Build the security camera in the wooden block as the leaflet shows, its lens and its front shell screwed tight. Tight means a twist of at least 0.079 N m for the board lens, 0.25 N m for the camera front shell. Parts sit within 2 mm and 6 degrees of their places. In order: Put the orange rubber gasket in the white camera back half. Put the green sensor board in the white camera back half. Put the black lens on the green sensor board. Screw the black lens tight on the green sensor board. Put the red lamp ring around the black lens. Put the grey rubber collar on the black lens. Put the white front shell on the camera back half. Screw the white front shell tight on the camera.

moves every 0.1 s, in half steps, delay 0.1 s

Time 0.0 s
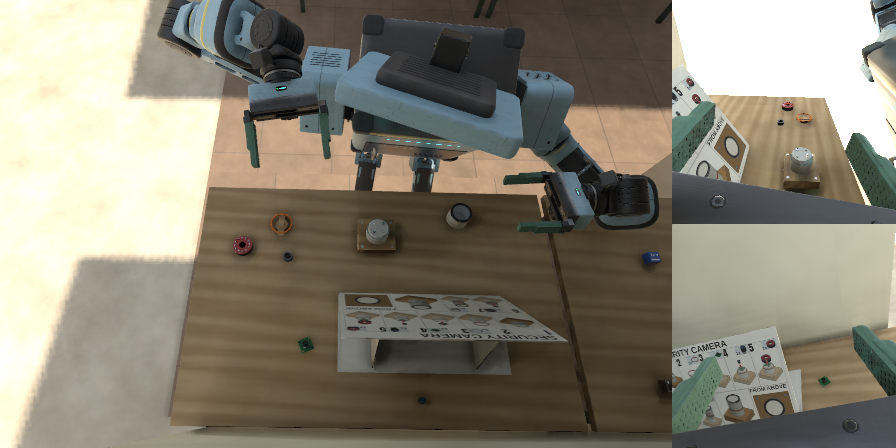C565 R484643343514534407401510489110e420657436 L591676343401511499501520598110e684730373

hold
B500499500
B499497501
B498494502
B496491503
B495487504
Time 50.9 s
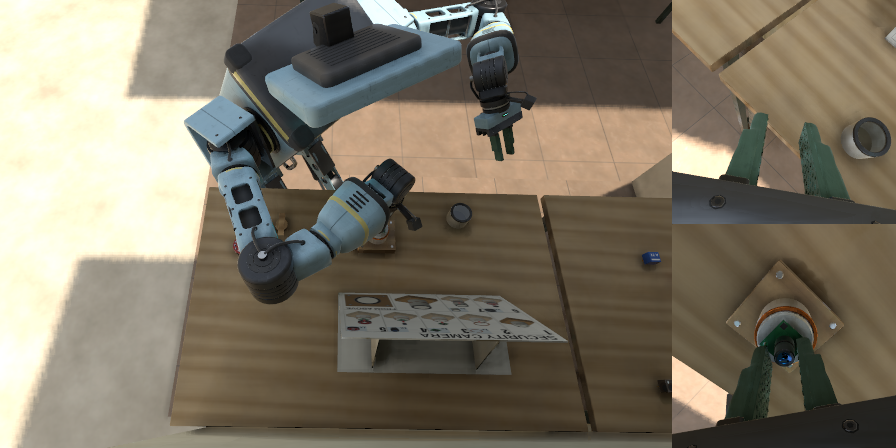C565 R533733356500600500463500407023e474675306 L616719400538574444417500444028e610698504

R500502500499394498500
R500500500500394500500e501512497
R500500500500392500500
R500500500500392500500
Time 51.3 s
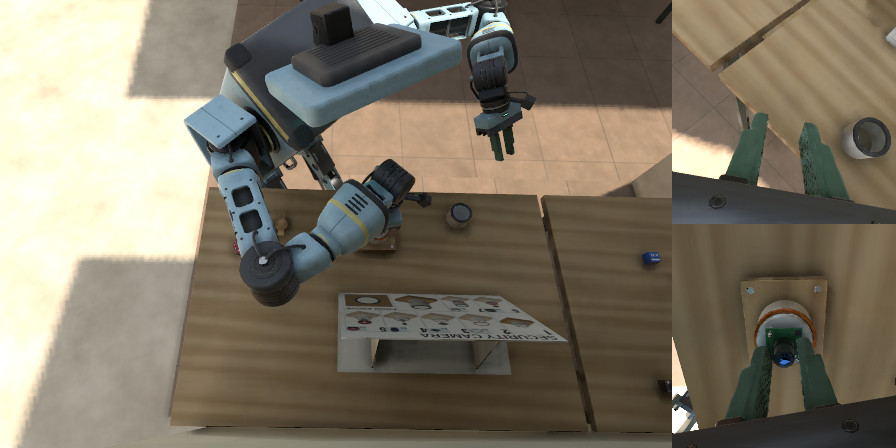C565 R533733356500600500542500409023e474678305 L616719400538574444417500444028e610698504

R500502500500394500500e501510497
R500500500499394498500
R500498500499392498500
R500500500500392500500
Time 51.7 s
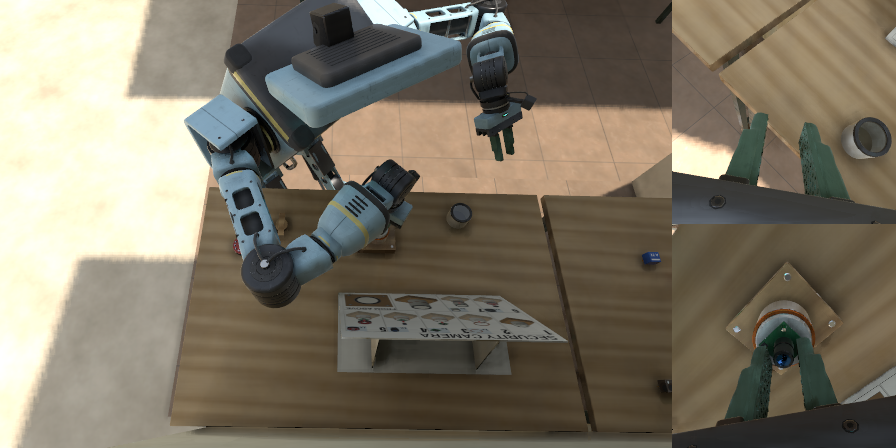C565 R533733356500600500594500467023e475681305 L616719400538574444417500444028e610698504

R499502498500394500500e499508498
R500500500499394498500
R500500500499392498500
R500500500500400500487
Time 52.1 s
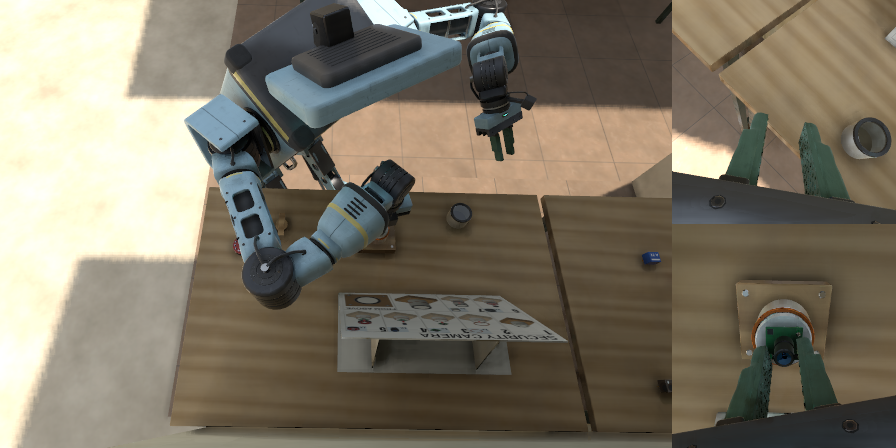C565 R533733356501600500589500545023e475684304 L616719400538574444417500444028e610698504

R500500500500444500500
R500500500500496500500
R500500500500548500500e498488501
R500500500501588502500
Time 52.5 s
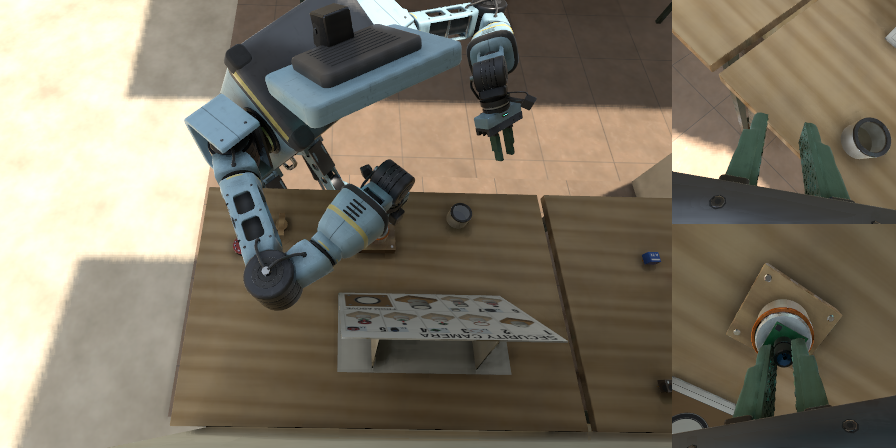C565 R533733356500600500574499568015e475684304 L616719400538574444417500444028e610698504

R500500500501604502500
R500500500501606502500e498486501
R500500500500608500500
R500500500500608500500
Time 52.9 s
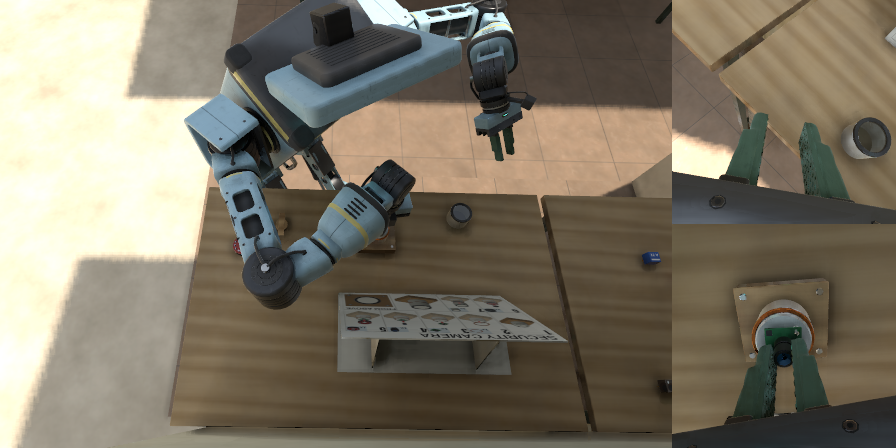C565 R533733356500600500600500497015e474681305 L616719400538574444417500444028e610698504

R500500500500606500500
R500500500501608502500e501486502
R501500502501608502500
R501500502500606500500
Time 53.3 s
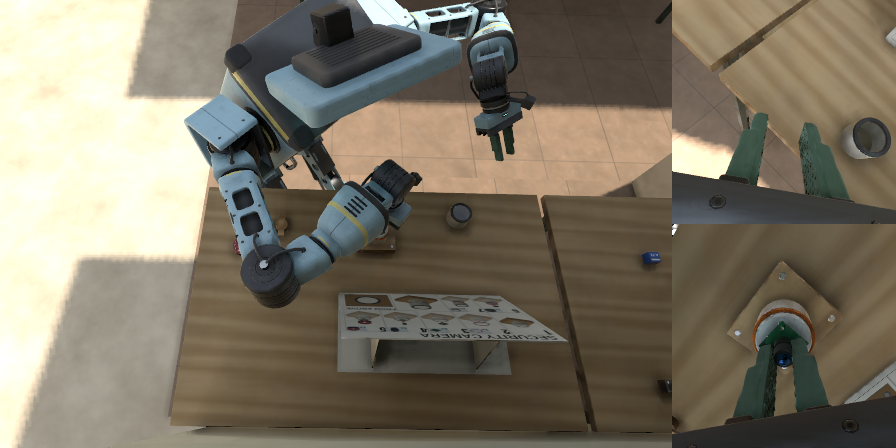C565 R533733356500600500567500426015e474679305 L616719400538574444417500444028e610698504

R501500502500606500500e496486500
R500500500500608500500
R500500500500608500500e497480504
R501500502500606500500
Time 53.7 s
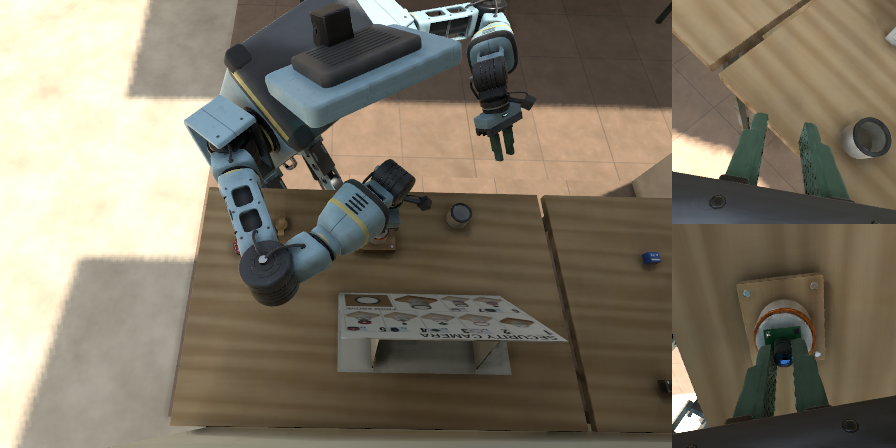C565 R533733356500600500493500400015e474675305 L616719400538574444417500444028e610698504

R501500502503606501500
R500500500503608501500
R501500502500608500500e497480504
R501500502500608500500
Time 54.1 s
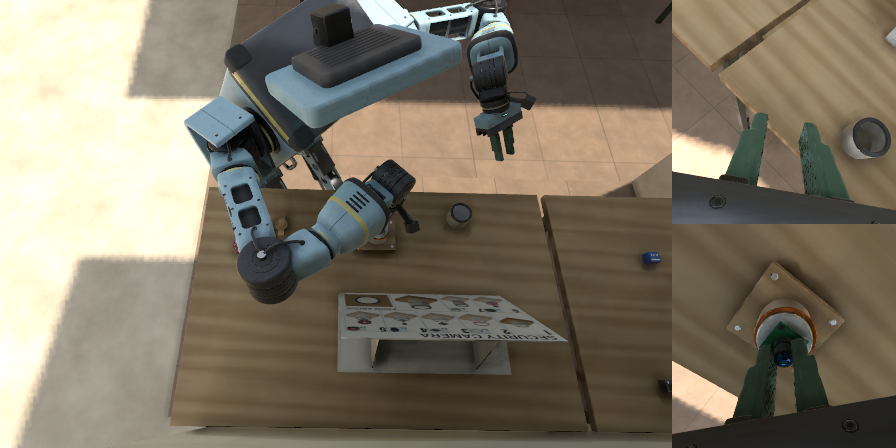C565 R533733356500600500423500436015e473672306 L616719400538574444417500444028e610698504

R501500502500606500500
R501500502501606502500
R501500502503608501500e498482505
R501500502502600499500
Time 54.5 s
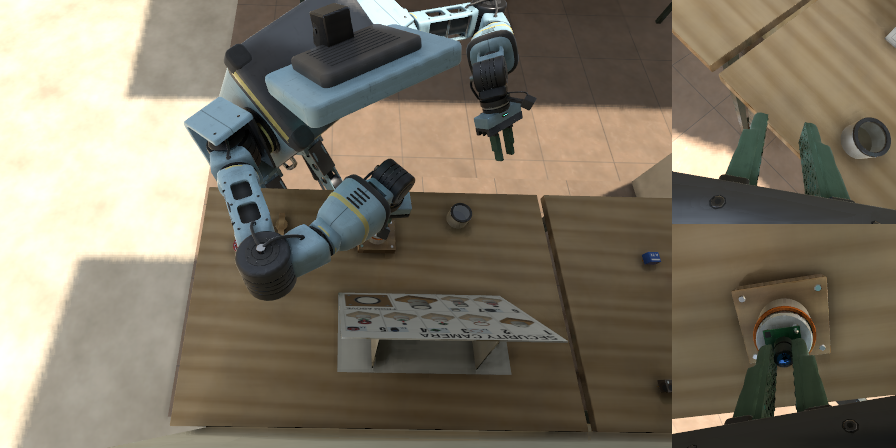C565 R533733356500600500401500511015e473669307 L616719400538574444417500444028e610698504

R501500502500562500500
R501500502500522500500
hold
hold
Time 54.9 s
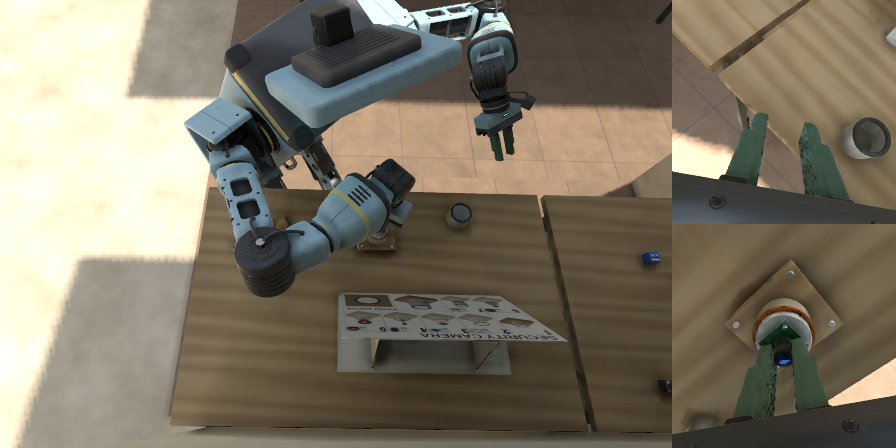C565 R533733356500600500412500547015e473667307 L616719400538574444417500444028e610698504

R500500500500494500514
R500500500500482500508
R500500500500446500500
R500500500500410500500
